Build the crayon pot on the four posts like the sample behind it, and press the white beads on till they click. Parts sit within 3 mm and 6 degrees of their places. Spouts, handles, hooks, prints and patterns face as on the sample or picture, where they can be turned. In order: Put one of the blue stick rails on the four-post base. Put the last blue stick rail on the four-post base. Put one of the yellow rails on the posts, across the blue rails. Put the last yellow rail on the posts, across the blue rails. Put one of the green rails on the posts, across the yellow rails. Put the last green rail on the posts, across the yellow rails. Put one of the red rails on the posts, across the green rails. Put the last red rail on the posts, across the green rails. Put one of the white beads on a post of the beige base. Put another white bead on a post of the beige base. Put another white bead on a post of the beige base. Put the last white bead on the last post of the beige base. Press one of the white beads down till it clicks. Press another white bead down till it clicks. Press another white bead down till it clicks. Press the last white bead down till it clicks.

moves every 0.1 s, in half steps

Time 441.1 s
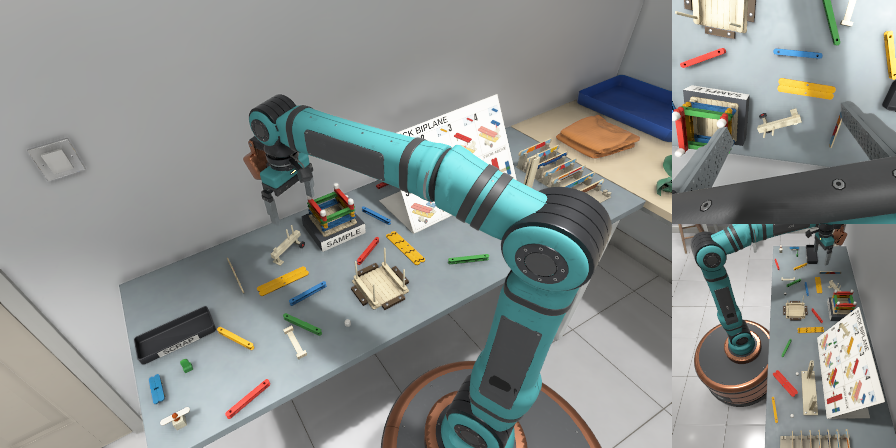C543 R461661438500600500437500422110

R501498498
B496500500
B486499500
B471498500
B457497500
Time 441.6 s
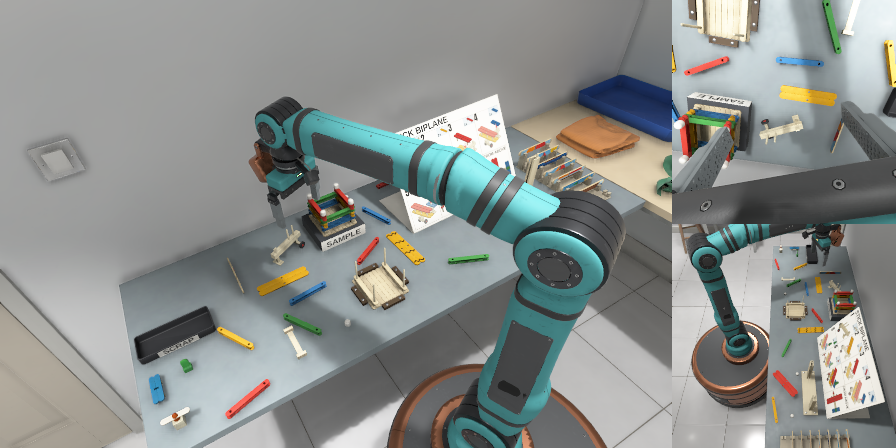C543 R467661434500600500437500423110

B445497500
R503498499 B437496500
B433496500
B433496500
B436496500
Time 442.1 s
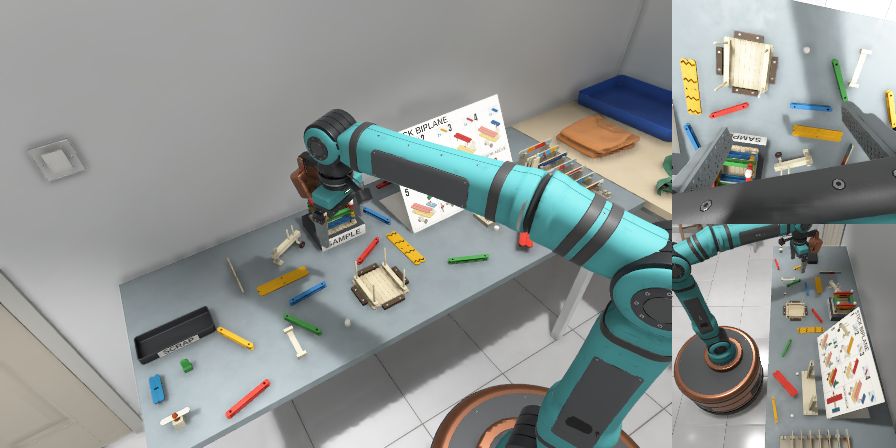C543 R493661416500600500437500423110

B443496500
B453497500
B466498500
B480499500
hold
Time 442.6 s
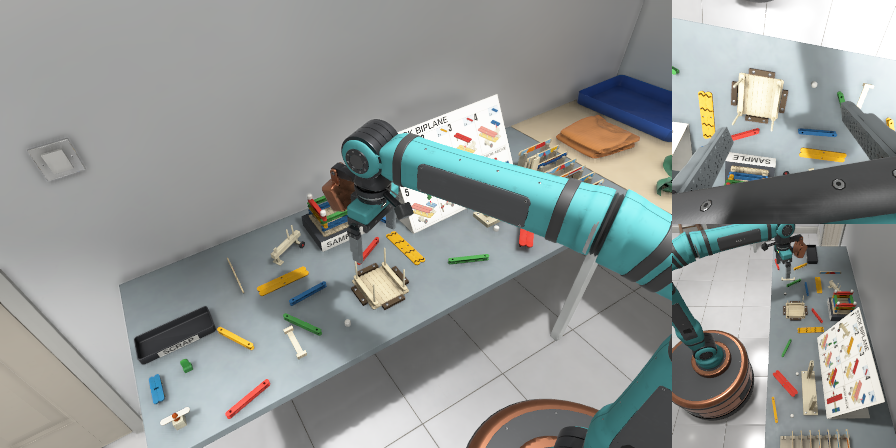C543 R508661405500600500437500423110

hold
hold
hold
hold
R503486499500500500460
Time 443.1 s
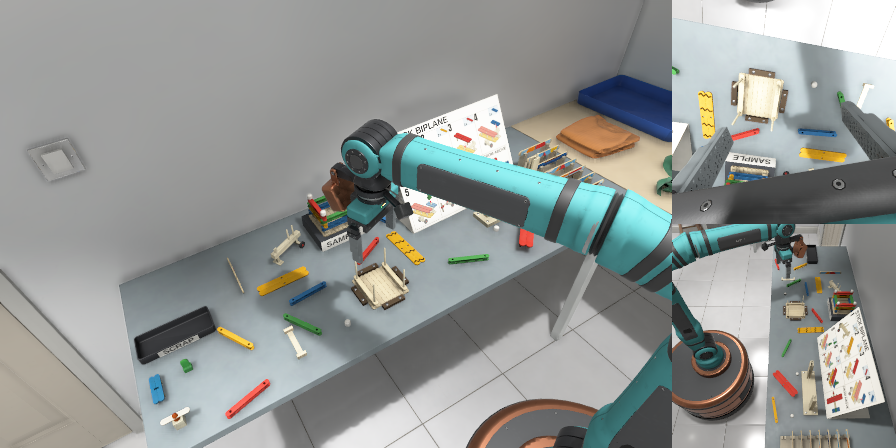C543 R507661405500600500437500423110

R500476500500498500460
R494466503503494504460
R486468509505486507460
R475488518510476512465
R465512524511468517500
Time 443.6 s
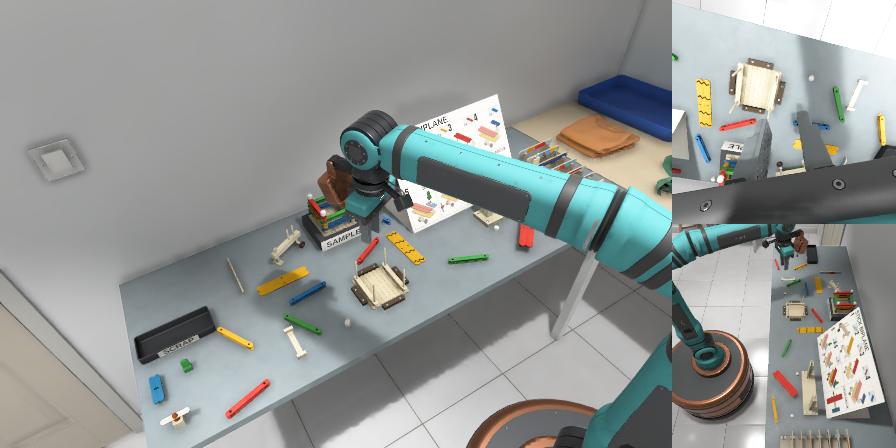C543 R505657407496600503443500418028

R458536528512462520500
R456552528513460523500
R456560528512458524500
R454566528509458525500
R454568528508458527500
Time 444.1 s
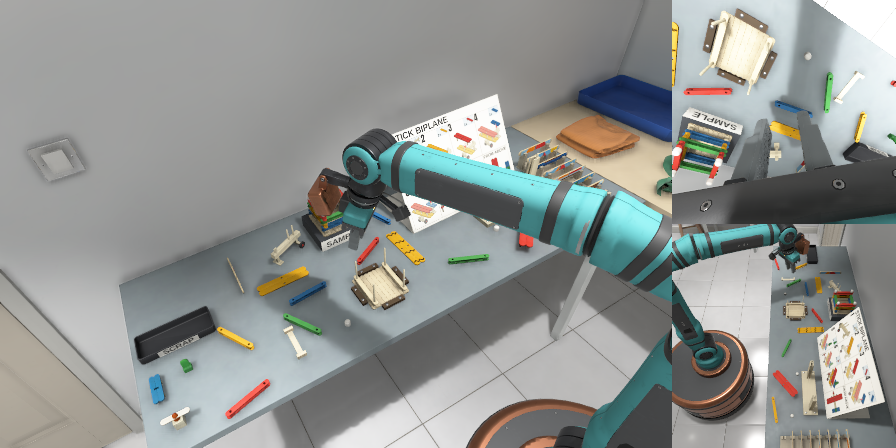C543 R496667413481598507466500406028

R452568527507458526500
R453568525507458526500
R453566525506458528500
R455568526504458527500
R456568524501458528500
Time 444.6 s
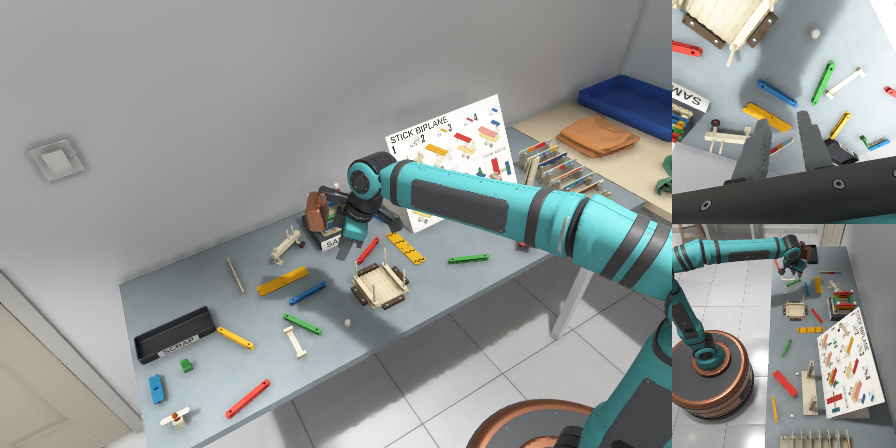C543 R487681418463593502494500400028

R456566524499458527500
R455566521499458527500
R455566521498458526500
R455566521497458528500
R457566520493458526500
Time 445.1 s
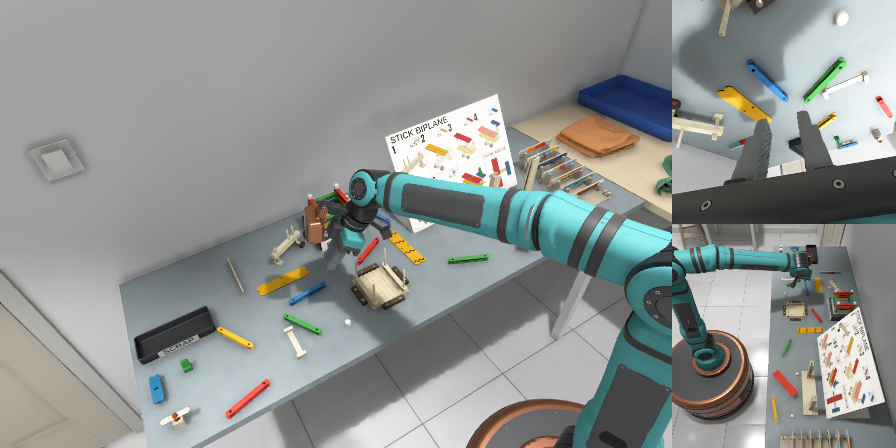C543 R478694422449585489522500402028

R456566520493458526500
R456568520491458525500
R455570517490458524500
R455578512491462522500
R458582507490466519500
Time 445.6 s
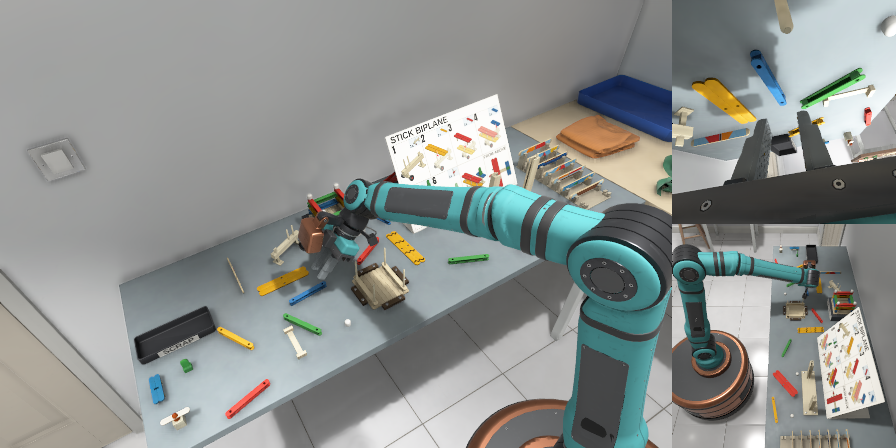C543 R469707426442575469547500412028

R466572500
R478556495495486509500
R488532493498494504500
hold
hold
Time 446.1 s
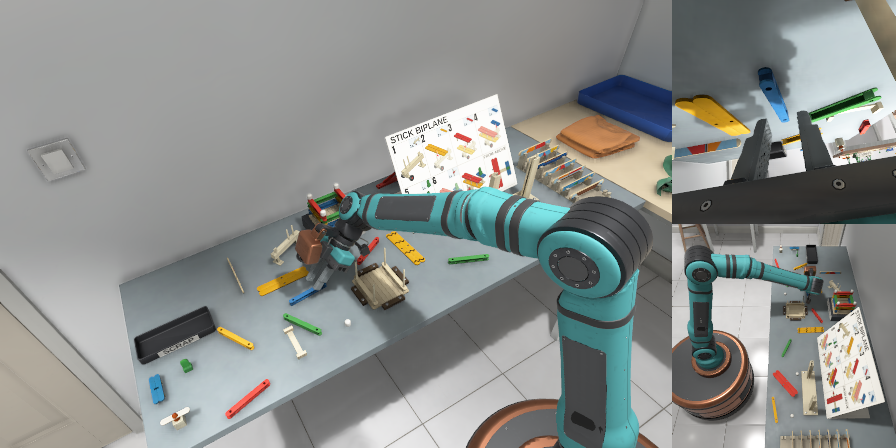C543 R466717425441572462554500416028

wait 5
R501496498
hold
hold
R497504496
R491512495
R483524493500502500500
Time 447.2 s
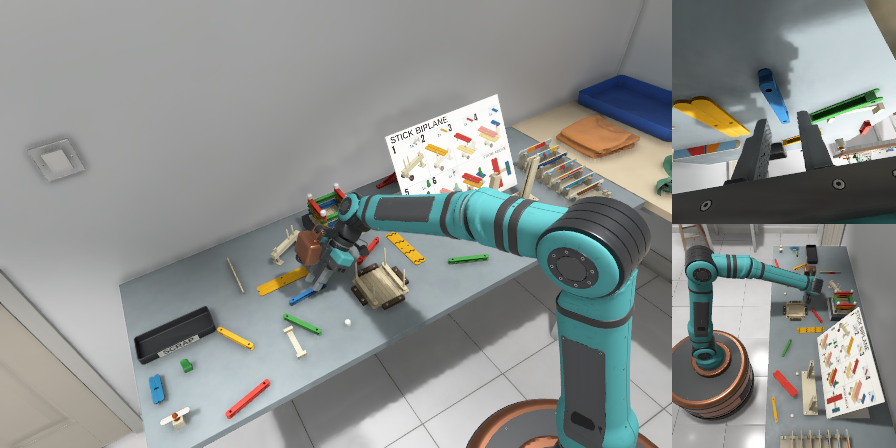C543 R465718425441572462554500416028

R478530491
R480530491
R484526492
hold
R496508495
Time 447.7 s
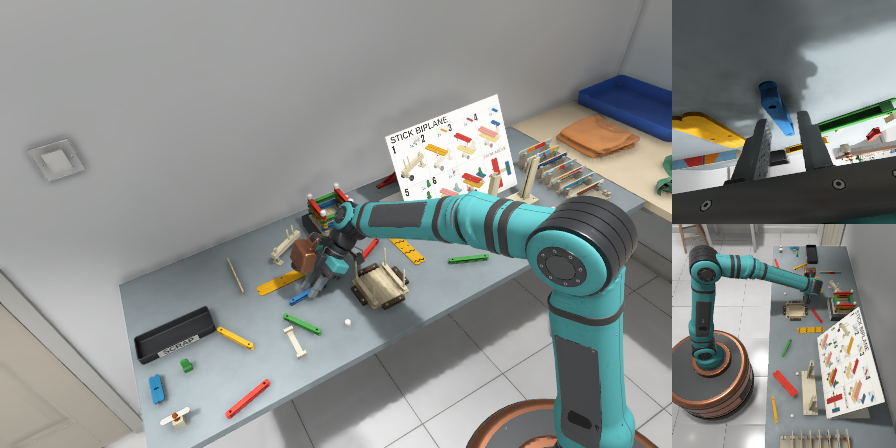C543 R461723424441572463553500415028

hold
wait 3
R503500499
hold
hold
hold
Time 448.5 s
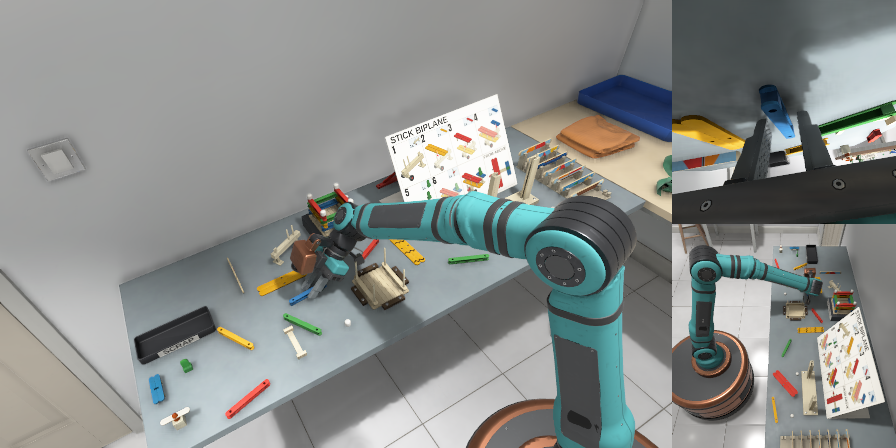C543 R461723424441572463553500415028

R501498498500498500472
hold
hold
R500498500500500500500
R504492502
R507484504
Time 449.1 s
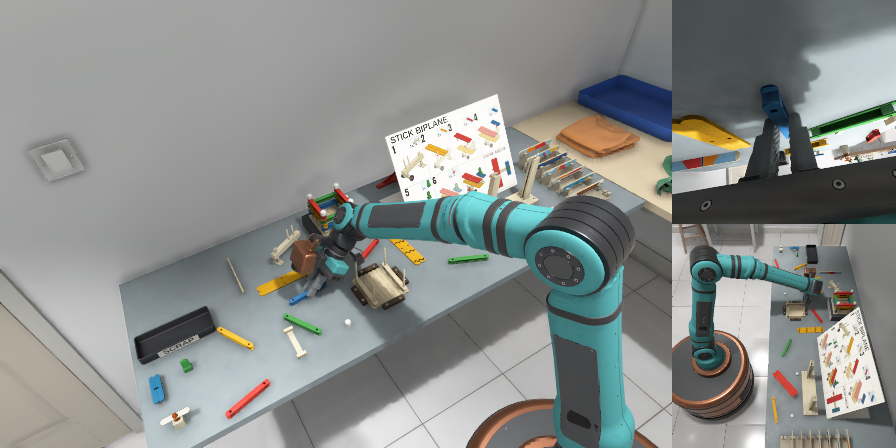C543 R461723424441572462554500416011

R518466509
R528442515
R544420523
R558402531
R576398536500502500500
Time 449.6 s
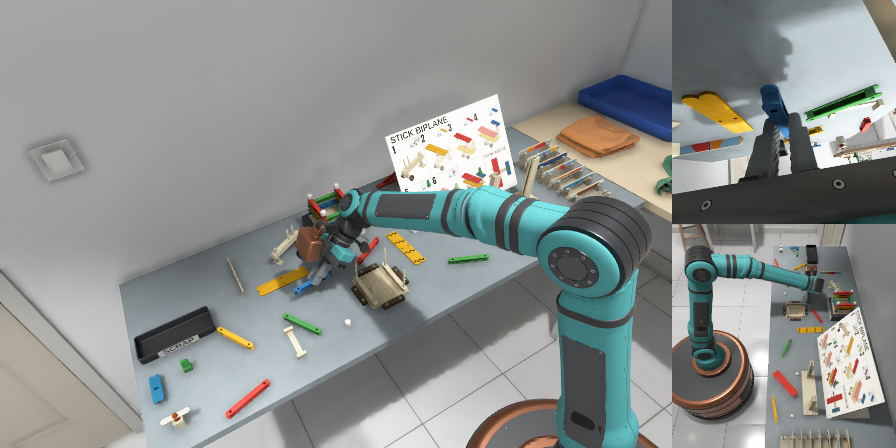C543 R467713427441572463554500416011

R590402534500504500500
R605414533500506500500
R617428530500506500500
R626446528500508500500
R628460527501508498500
